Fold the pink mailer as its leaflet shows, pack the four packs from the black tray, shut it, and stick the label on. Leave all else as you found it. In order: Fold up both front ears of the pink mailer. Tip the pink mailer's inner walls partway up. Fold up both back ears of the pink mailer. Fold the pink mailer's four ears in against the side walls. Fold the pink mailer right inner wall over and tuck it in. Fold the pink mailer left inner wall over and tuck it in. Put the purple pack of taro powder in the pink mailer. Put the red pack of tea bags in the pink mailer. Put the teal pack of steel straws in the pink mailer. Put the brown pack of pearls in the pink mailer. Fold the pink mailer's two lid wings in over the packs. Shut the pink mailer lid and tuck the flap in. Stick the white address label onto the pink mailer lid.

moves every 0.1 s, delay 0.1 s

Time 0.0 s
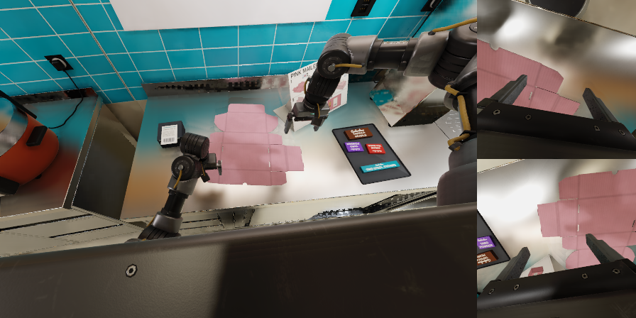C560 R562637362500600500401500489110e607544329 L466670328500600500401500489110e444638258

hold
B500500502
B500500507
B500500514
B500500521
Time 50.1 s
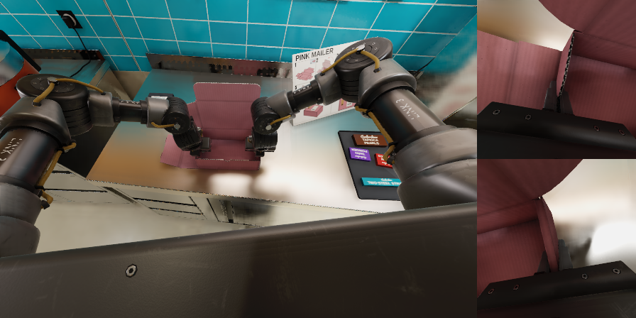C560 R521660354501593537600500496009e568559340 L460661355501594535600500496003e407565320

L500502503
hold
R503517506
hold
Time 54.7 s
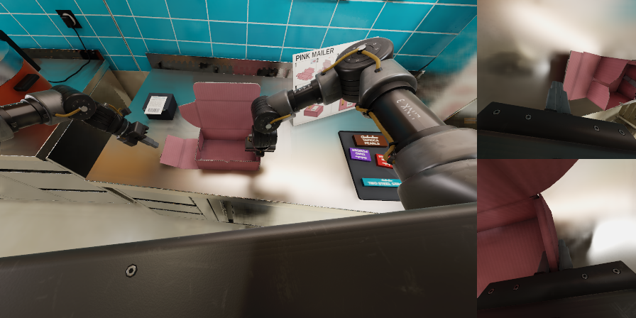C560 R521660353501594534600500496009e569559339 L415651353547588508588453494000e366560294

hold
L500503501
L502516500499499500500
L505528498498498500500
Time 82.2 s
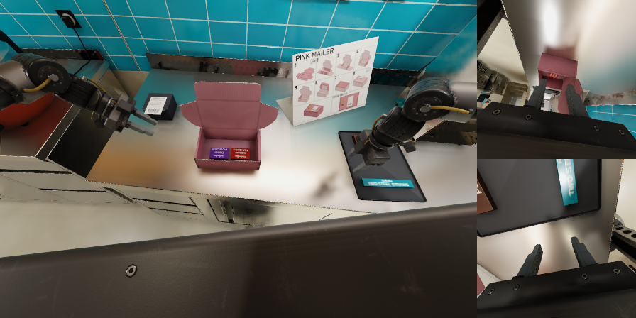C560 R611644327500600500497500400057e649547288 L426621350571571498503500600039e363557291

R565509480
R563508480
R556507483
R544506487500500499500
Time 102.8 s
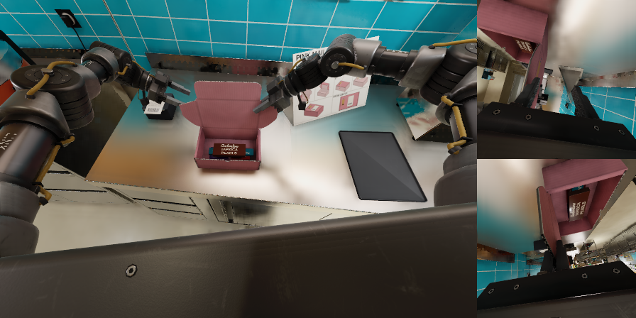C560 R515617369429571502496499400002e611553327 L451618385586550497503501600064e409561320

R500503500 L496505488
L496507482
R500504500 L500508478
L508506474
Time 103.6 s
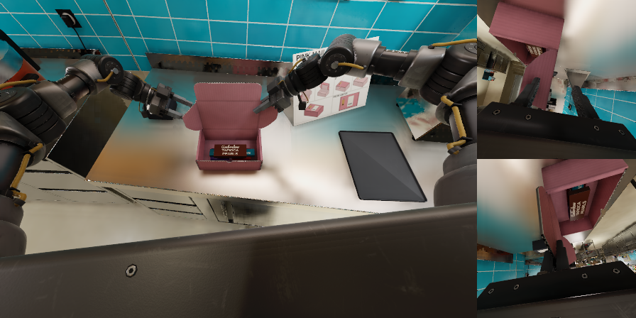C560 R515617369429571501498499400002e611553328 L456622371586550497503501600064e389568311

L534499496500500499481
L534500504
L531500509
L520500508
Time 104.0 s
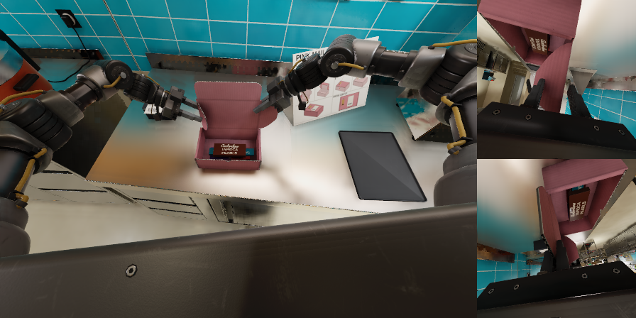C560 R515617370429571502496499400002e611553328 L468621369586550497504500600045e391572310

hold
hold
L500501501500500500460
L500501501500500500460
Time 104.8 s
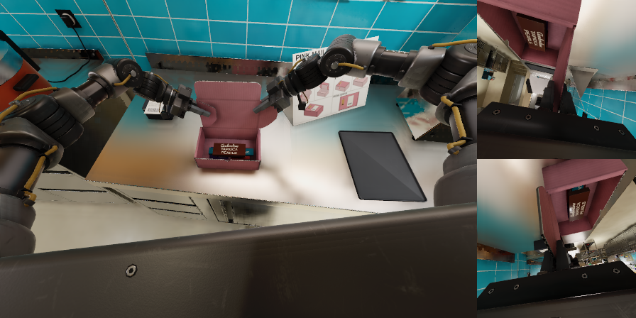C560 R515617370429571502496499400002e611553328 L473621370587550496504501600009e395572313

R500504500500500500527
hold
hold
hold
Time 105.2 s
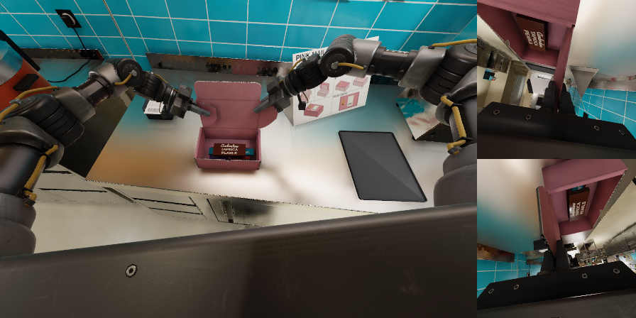C560 R515617369429571502496499400008e611553328 L473621370586550496505501600008e395572313

hold
hold
hold
hold
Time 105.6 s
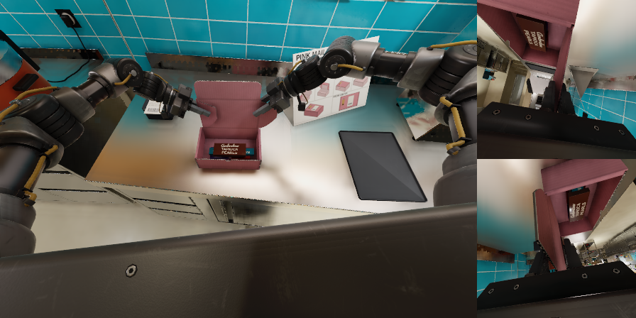C560 R515618369429571502496499400029e611553327 L473621370587550496504501600008e395572313

hold
R500500500
R506499500
R517499499500499500500 L500501500
R526499498e517495491
R529499498e518492490 L500502500
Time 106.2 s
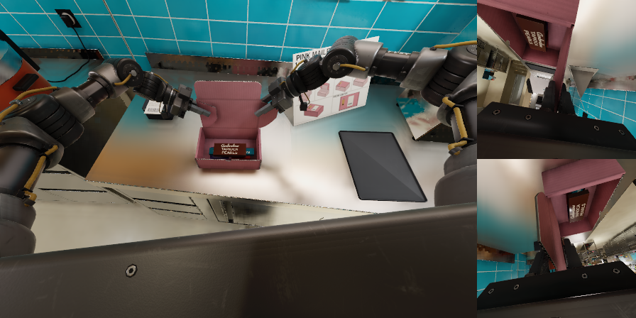C560 R518618369429571502497499400029e613553326 L473621370587550496504501600008e395572312

R529499498499499500503e517495490
R528499499e515495489 L500503501
R524502495e515498488
R517504489e515500489
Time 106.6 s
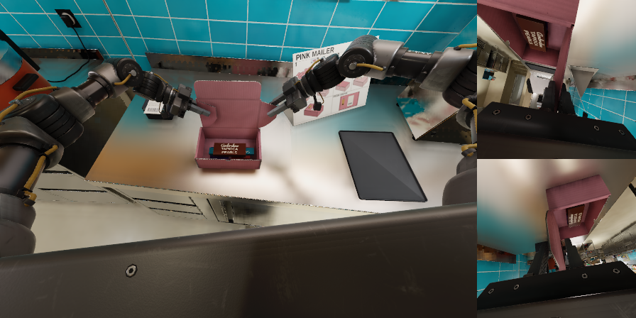C560 R529617369429571501498499400032e620551322 L473621370587550496504501600008e395572313

R508508482e513504491
R500505481e510503492
R495504481e507505494
R490502482
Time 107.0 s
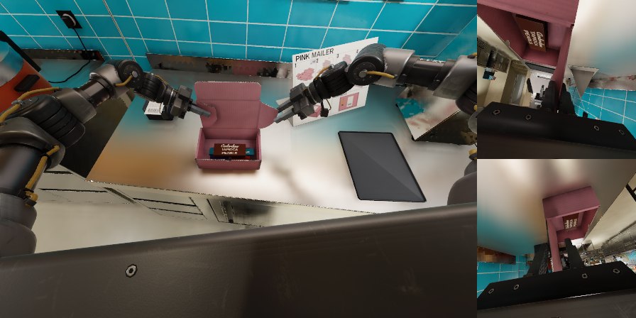C560 R534620363429571501498499400033e625552318 L473622371587549496505500600008e395572313

R485500484500499500500
R480500486
R476500490500499500493
R475500493
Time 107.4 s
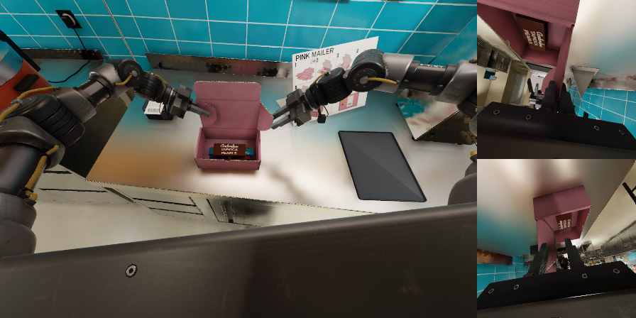C560 R529620356429571501498499400033e625553318 L473622370587549495505501600008e395572313

R474500497500500500476
R476500503
R482502502500500501488 L500504497505499501500
R491505494 L500505490514499500500
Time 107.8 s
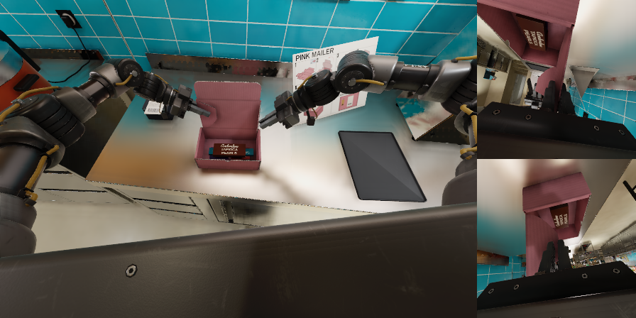C560 R519620354430571501498499400007e620555322 L473622371587549495505501600008e396572313

R498509485 L500506485521499500500
R500511481e505505496 L500508482524499500500
R500513483 L500509482524499500500
R500515486 L500509483524499500500
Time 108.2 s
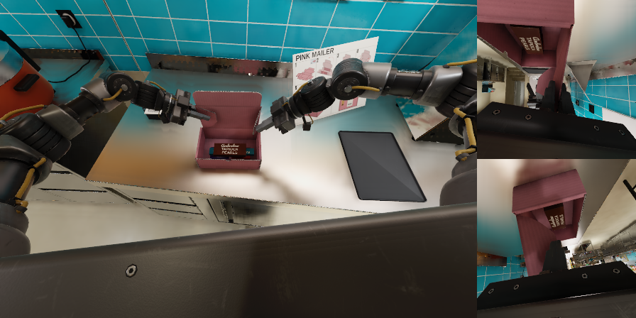C560 R517623350429570501498499400000e620557322 L473622366587549508505476597008e384579304

R500517487 L500511484524500500500
R500518488 L499512484524500500500
R499515491 L499511488519500500500
L499507493
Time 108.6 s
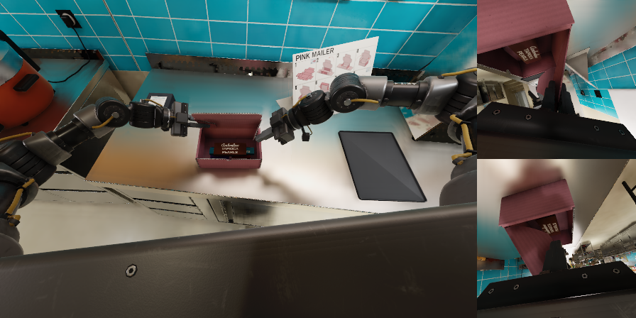C560 R517629344429570501498499400000e621561320 L473625359587543524504445583008e375587292

R499502499
L500503499500500500500
R500500500
hold
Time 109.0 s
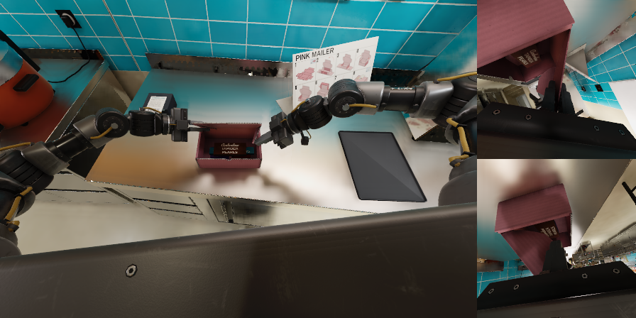C560 R517631343429570501498499400000e621562319 L473626357587541528504438578008e373590289

R502497500
R516486501
R529474501500500499500
R527468502499499498500
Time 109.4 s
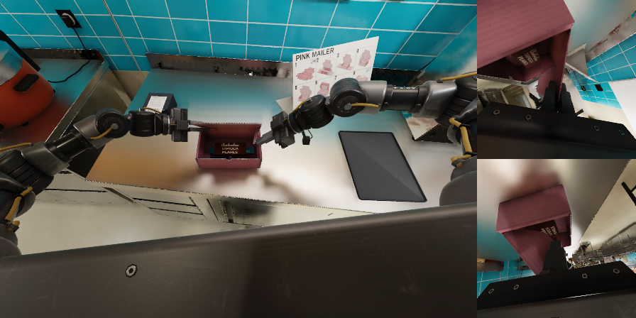C560 R519629343429570501498499400000e623561318 L473626357587540528504438578008e374590288

R515468502499498496500
R504462505498498493500e496466508
R499455507498498491500
R494454507498498490500
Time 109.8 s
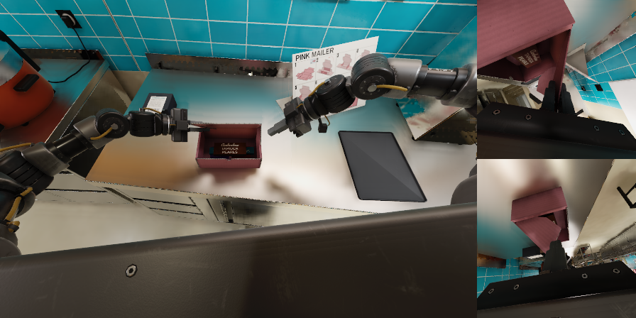C560 R527616344433574499499498400000e627550316 L473626357587540528504438578008e373590289

R490458506498498490500
R480472504498498493500
R469484503
R458494501e465491521
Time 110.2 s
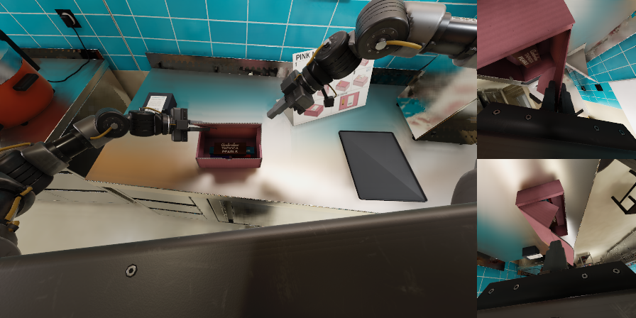C560 R523599346442581495502496400000e619536322 L473626357587540528504438578008e373590289

R450498500
R446500499
R445501499
R445500500
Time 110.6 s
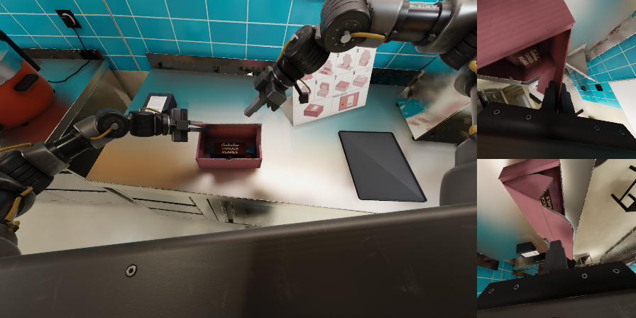C560 R504598346443582494502495400000e602534331 L473626357587540528504438578008e373590289

R446501499e451499515
R453502498e456499511
R462504495e464501507
R477511487503501500500e479505504
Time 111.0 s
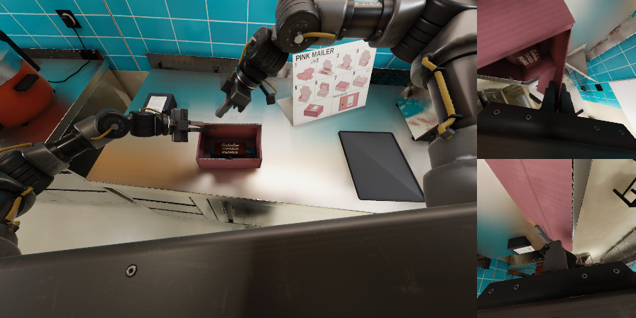C560 R483599345443582494502495400000e583535337 L473627357587540528504438578008e374590289

R491519479505502500500
R500525476508503501500
R502529478510503501500
R502534484511503500500
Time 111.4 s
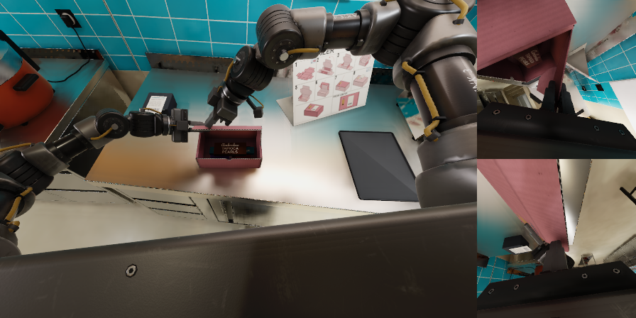C560 R476604339442582501500502400000e577538338 L473627357587540527504438578008e373590289

R501537490511503499500
R501534497510503499500
R501528503508502500500
R501524514506502500500e500518500
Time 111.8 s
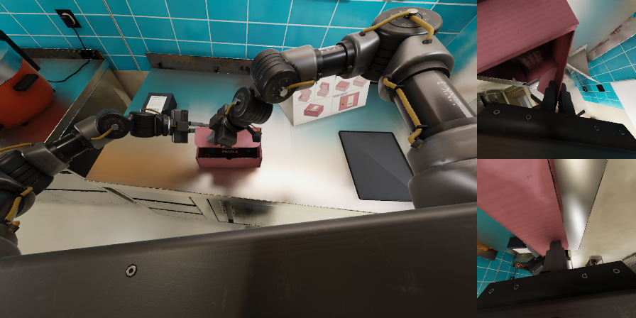C560 R476617334443580517495517402000e574546339 L473627356587541527505437578008e373590288

R501521522504501499500e502515500
R501514518502501499500e501507500
Re500505499
R501504503
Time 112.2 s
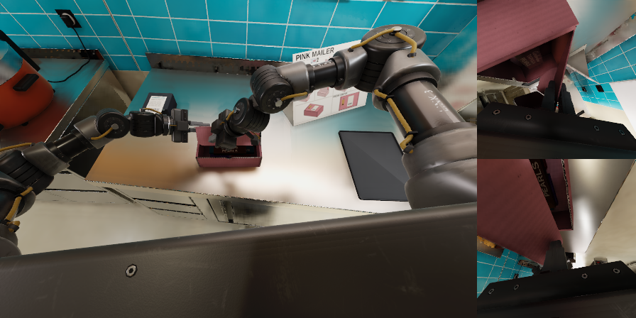C560 R476624340442578524493524403000e575552339 L473627357587541528504438578008e373590289

hold
hold
hold
R501510499 L500503496506500500500
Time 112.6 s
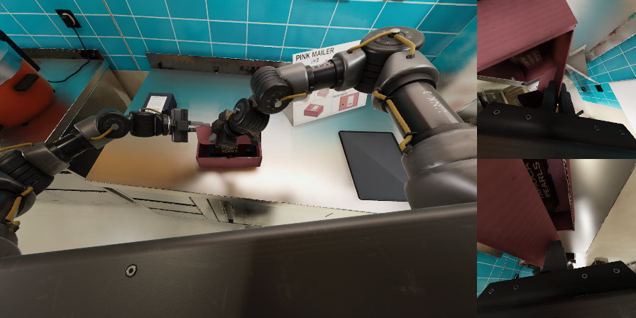C560 R476624341443578524493524403000e575553339 L473627357587541528504438578008e374590289

R502517496 L500507494513500500500
R502521494 L500511492517500500500
R503521495 L500512491517500500500
R505521496 L500513492516500500500
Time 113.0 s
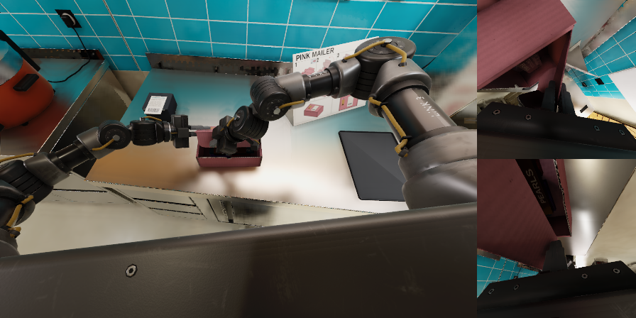C560 R476630339443578524493524403000e575557339 L473629355587535535504424565008e372593285

R506521496e504514498 L500514492516500500500
R506520495 L499514493516500500500
R505519495501500499500 L499514493515500501500
R503512497 L499511495510500501500
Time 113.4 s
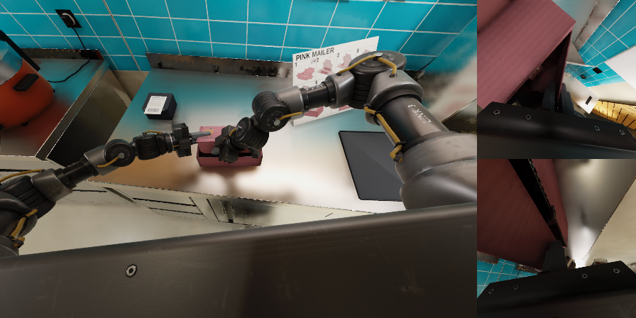C560 R478638336443579523493524403000e576563338 L473634353587525543503411546008e372600278

hold
hold
hold
R506491497
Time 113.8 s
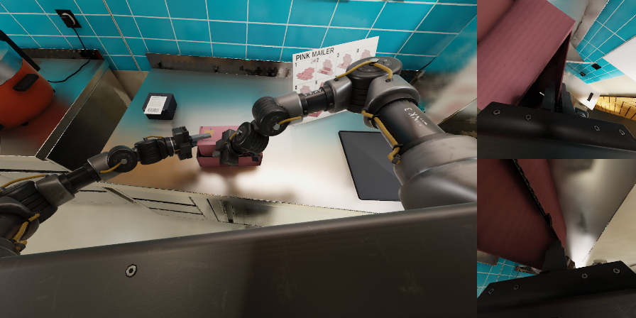C560 R478640335443579524493524403000e576566337 L473635352587522545503408539008e372602275

R511482494499500499500
R514470501494498493500
R514465511488497487500e490443507
R511468516488497486500e487447504 Le500500500
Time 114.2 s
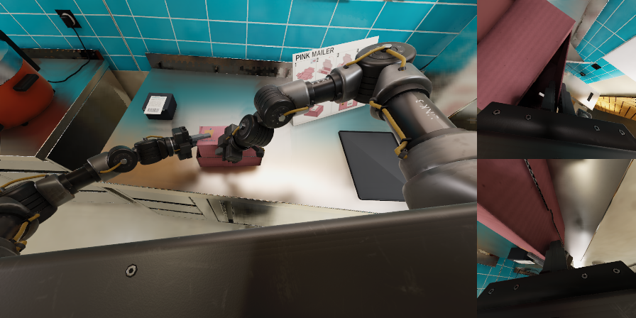C560 R482632335447583519496519402000e576559338 L473635352587522545503408539008e372602275

R510480517491498489500e493465501
R514493526
R518504531498499498500
R514511523
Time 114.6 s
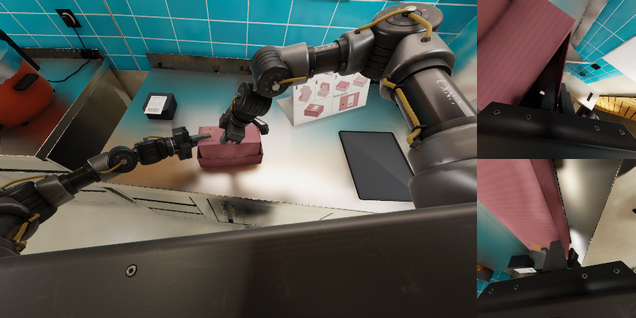C560 R487626343457590508500509400000e575544339 L473635352586522545503408539008e373602275

R507512511500500500500 L500503499499501501514
hold
R500503500
R500502500
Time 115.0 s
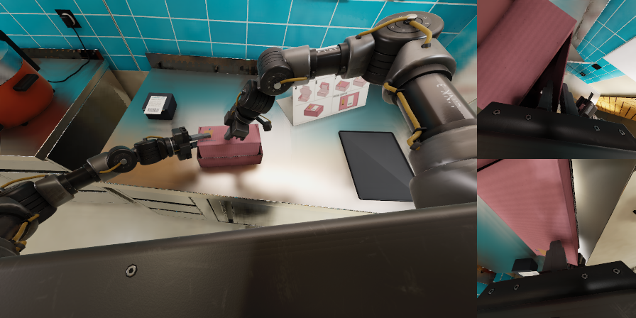C560 R489629347457590507501508400000e577547339 L473635352587523544504408540021e372602275

L498500499
L488496494e489490494
L477491488
L469488485
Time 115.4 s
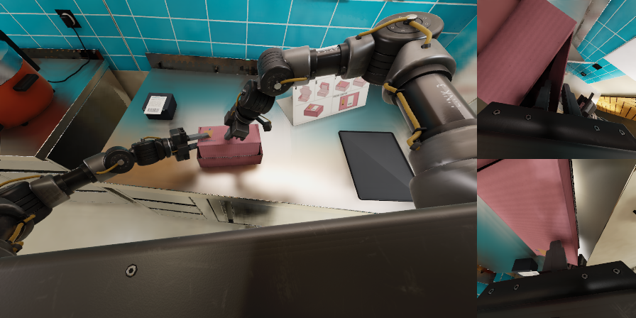C560 R489629347457590507501508400000e577547338 L470635350587524544504409540022e370601274

L467487484
L468488484
L468489487500500500505
R500504499 L463491501500496501500
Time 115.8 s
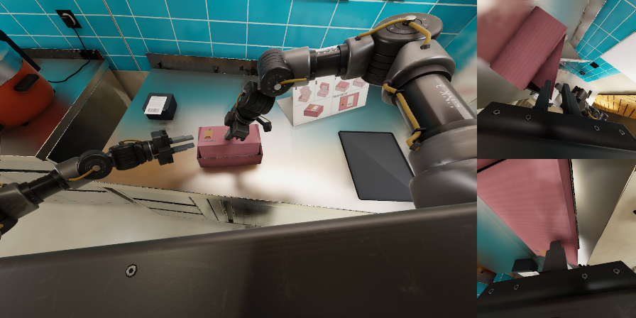C560 R490630347457590507501509400000e578548339 L457630344586524544504409540022e361594266

R500508498 L458492516501491502509
R500510497 L455494525501489502500
R500510497 L455494527502488502514
R500510497 L454495528502488503500
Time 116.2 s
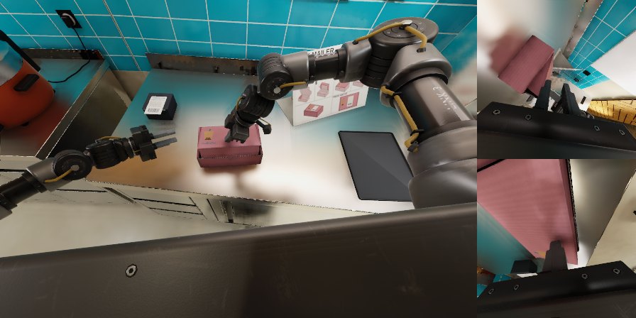C560 R490632346457590507501509400000e578549339 L440627350580525554502408540022e355588260

R500510497 L455496528502488503516
R500509496 L457498530502486504500
R500509496 L459501532502484505500
R499509496 L461504535503482507500e501499505
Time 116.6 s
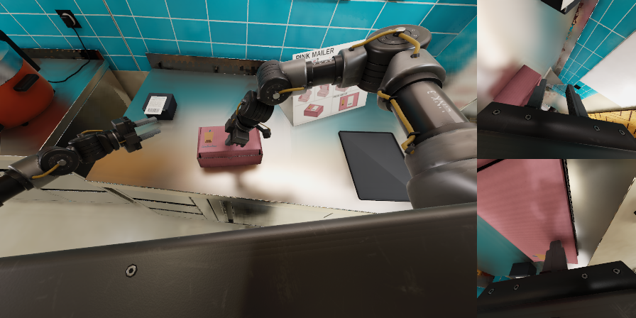C560 R490636345457590508501509400000e577552338 L422626361568527569499407537038e353586258

R500510496 L463506537503481508500
R500510496 L464508538503480508500
R500509496 L466510536503481508500
R500508497 L473514529503485507500
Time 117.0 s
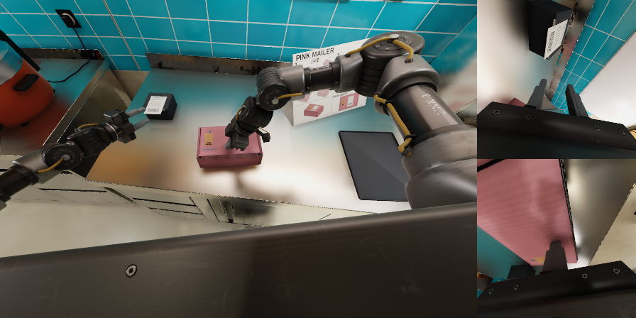C560 R490639343457590508501509400000e577555338 L407628376545530584500406533038e354587261

R500507497 L481519523502489505500
R500507497 L490530516
R500507498 L497537511500497501500
R500505499 L500527505
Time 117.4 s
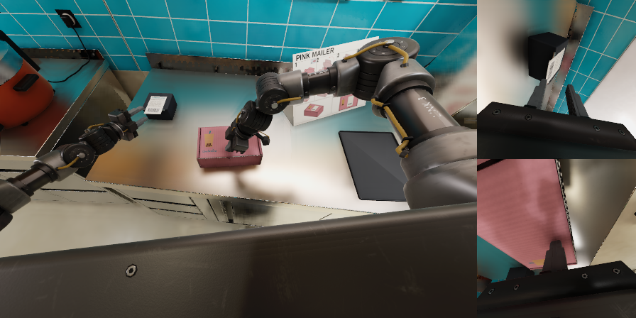C560 R490642342457590508501509400000e577557338 L400638385532530590501405531038e360593265

L501511502
hold
hold
hold
R500493499e499491501 L503500509
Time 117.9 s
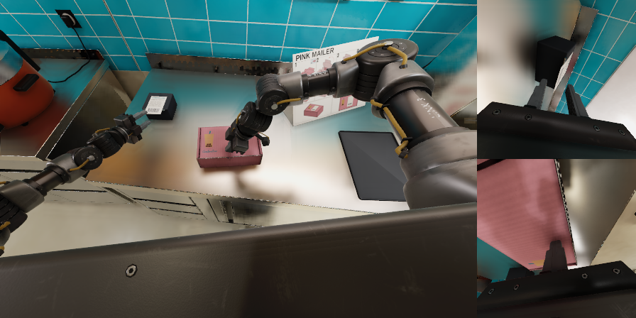C560 R490643342457590508501509400000e577558338 L400642386531530590501405531038e363597267

R500483499 L506499517500501500500
R499475501 L508498522
R500477501 L508499520
R500484500 L506499513
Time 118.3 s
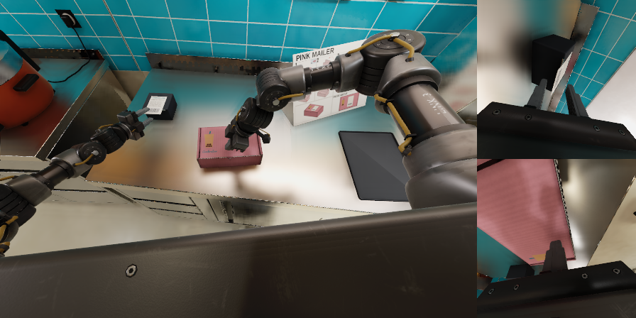C560 R490637342457590507501509400000e577553338 L402642391532530590502405531038e366597272

L502499505500500500500
hold
R500500500 L500500499500500500462
hold
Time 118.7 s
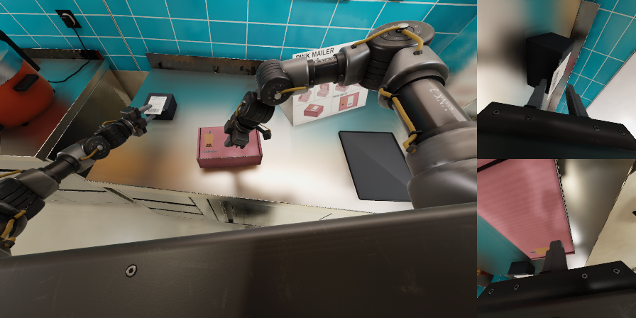C560 R489633342457590508501509400000e577551339 L403642395532530590502405531038e368598275

hold
hold
hold
hold
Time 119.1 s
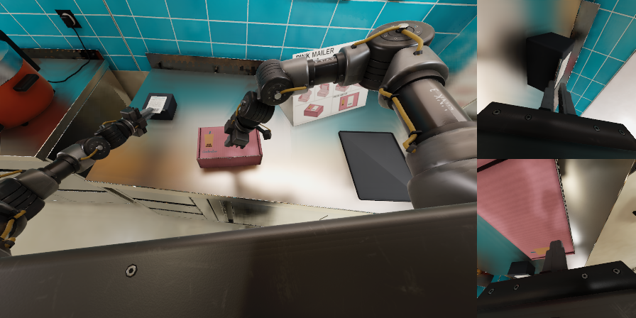C560 R489633342457590507501509400000e577551339 L403642395532530590502405531002e368598275

hold
hold
R505500503500500498500 L499479496
R510500507499500496500 L499459493
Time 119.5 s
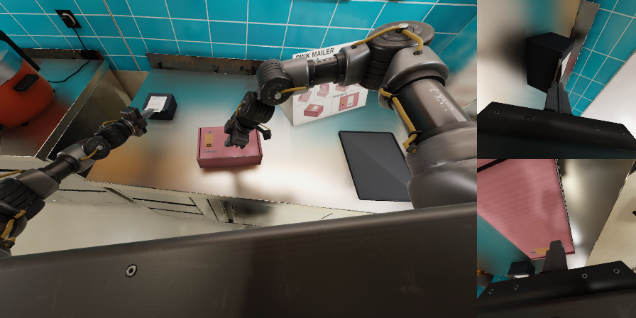C560 R490634342458590507501509400000e577551338 L403642395532530590502405531000e368598275

R511499507499499495500 L504453488
R510499506499499496500 L514465485
R510500507500499496500 L529480482501499500500
R512500509499500495500 L542491479e499505494
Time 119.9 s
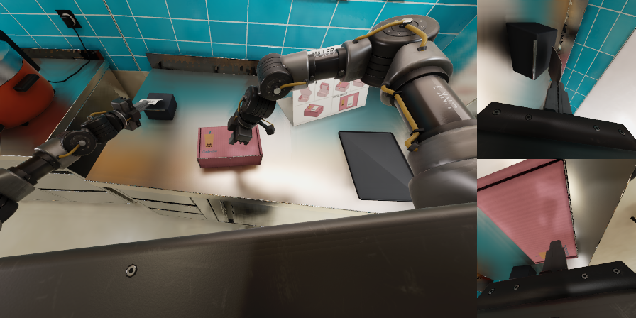C560 R494633345463593506502507400000e577548339 L407626390532530590502405531000e361591271

R513500509499500495500 L550499475501498500500e504511496
R513500508499500495500 L549500475
R512500508499499495500 L550502474501498500500
R512500508499499494500 L550501475502498500500
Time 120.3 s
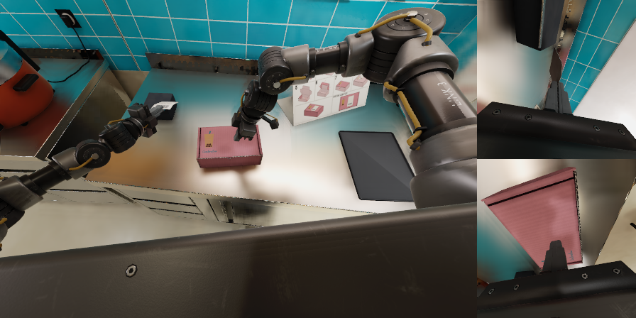C560 R499633349469595505503506400000e577546339 L426625380529529591501405530000e362594269

R512500509500499494500 L551502475
R512500509499499495500 L550502475501498499500
R512500509499499495500e495491500 L549502475501498499500
R513500508499500495500 L550502475502498500500
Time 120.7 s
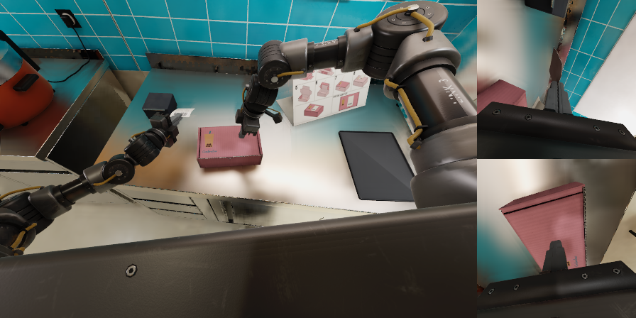C560 R504633352476597503505504400000e576544339 L446626370527527592500404528000e371605269

R513499508500500495500 L550501475502498500500e543537500
R513500508499499495500 L550502475501498500500
R513500509499499495500 L550501475501498500500
R512500509499500494500 L549502475501497500500
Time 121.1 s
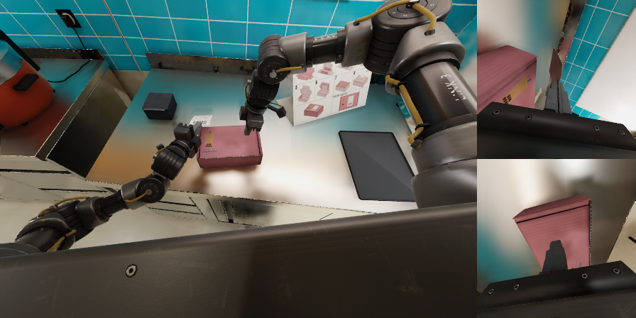C560 R509633356483599502506503400000e575541339 L466626360525526593499404527000e387620269

R513499509499500494500 L550501475502497500500
R512499508499499495500 L550501475
R513500508499499495500 L549502475502498501500e567522483
R511500508499499495500 L546502476e562516483
